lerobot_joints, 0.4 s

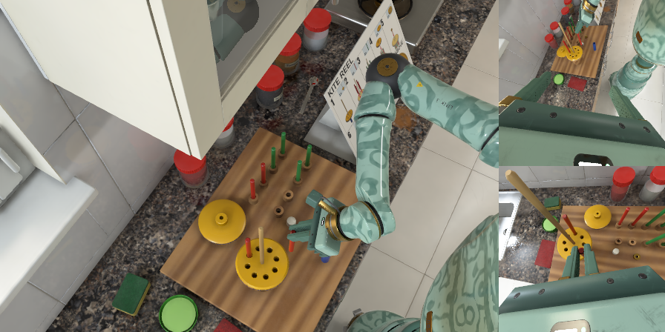R joints 87 41 -108 131 64 -103 -43, 431 -159 291, 66 -6 -75, -10 -100 -1, 10. L joints 71 70 -47 105 -84 100 -109, 403 261 511, 7 -74 -67, -88 27 -39, 110. Torso joints 528. Camera 441 228 1325, 10 -46 -88, -99 -14 -3
{"right_j1.pos": 86.5, "right_j2.pos": 41.2, "right_j3.pos": -107.7, "right_j4.pos": 131.4, "right_j5.pos": 64.3, "right_j6.pos": -102.9, "right_j7.pos": -42.9, "right_grip.pos": 9, "left_j1.pos": 71.4, "left_j2.pos": 70.3, "left_j3.pos": -46.6, "left_j4.pos": 104.9, "left_j5.pos": -84.4, "left_j6.pos": 100.0, "left_j7.pos": -108.8, "left_grip.pos": 100, "t1.pos": 528.2}

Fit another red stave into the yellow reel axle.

{"right_j1.pos": 87.8, "right_j2.pos": 27.7, "right_j3.pos": -103.2, "right_j4.pos": 116.9, "right_j5.pos": 70.8, "right_j6.pos": -102.0, "right_j7.pos": -46.2, "right_grip.pos": 0, "left_j1.pos": 71.4, "left_j2.pos": 70.3, "left_j3.pos": -46.5, "left_j4.pos": 105.0, "left_j5.pos": -84.3, "left_j6.pos": 99.9, "left_j7.pos": -108.7, "left_grip.pos": 100, "t1.pos": 528.2}
